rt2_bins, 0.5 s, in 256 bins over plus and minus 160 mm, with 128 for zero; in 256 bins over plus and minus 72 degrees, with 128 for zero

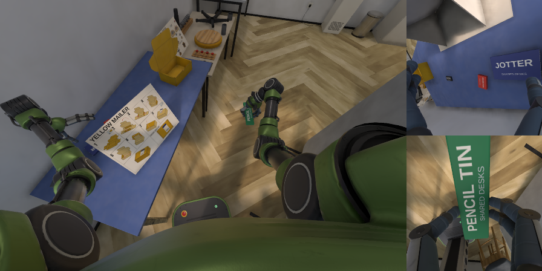R 602 -420 71, -1 -4 -100, -21 -98 4, 45, tips 0 -31 145, 12 31 146, -12 30 147. L 608 504 183, 22 -53 -81, -29 76 -58, 126, tips 0 92 134, 12 -91 135, -12 -91 135. Base. Camera 100 -13 825, 48 -10 -87, -20 -98 0

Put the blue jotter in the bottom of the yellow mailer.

0 128 128 128 128 128 128 195 128 128 128 128 128 128 128 128 128 136 140 99 110 137 201 0 128 128 128 128 128 128 128 128 128 128 128 128
